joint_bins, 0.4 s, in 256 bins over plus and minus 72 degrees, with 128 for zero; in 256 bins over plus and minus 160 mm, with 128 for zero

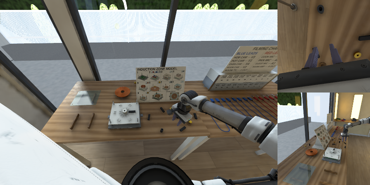R joints 67 104 -100 123 -83 74 -90, 639 -48 74, -1 0 -100, 59 81 0, 33. Torso joints 672. Base. Camera 245 36 629, 66 32 -68, 44 -90 0

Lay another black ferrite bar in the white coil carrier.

137 126 127 121 128 128 105 76 128 128 128 128
